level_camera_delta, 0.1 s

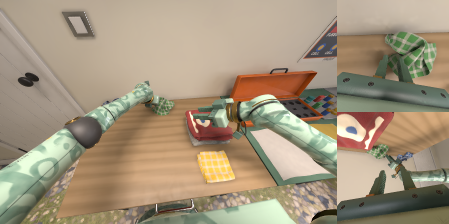R 125 347 308, -66 57 49, -60 -1 -80, 36. L -101 512 532, 8 86 51, 99 0 -17, 24. Base. Head -8 48. Camera 1348, 0 74 67, 100 0 0

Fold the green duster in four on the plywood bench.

R500501500500500500500 L500500500501500500500 B500500500
